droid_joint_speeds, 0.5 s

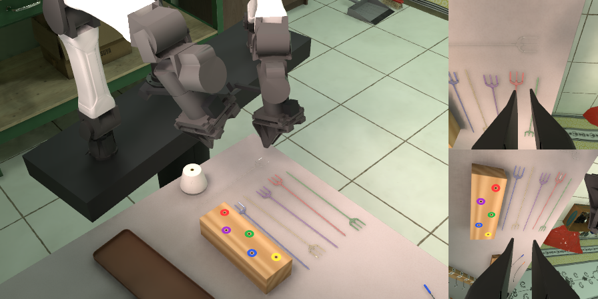R joints -2 -1 95 64 72 2, 375 -257 231, 37 29 -88, -4 95 30, 22. L joints 49 40 71 55 99 47, 364 -60 85, 28 -8 -96, 4 100 -7, 15. Camera 892 -798 874, -50 55 -67, 76 65 -3

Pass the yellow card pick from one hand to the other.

[-0.26, 0.07, 0.02, -0.37, -0.46, -0.20, 0.70, 0.22, 0.62, -0.88, -0.05, 0.27, 0.07, 0.79]
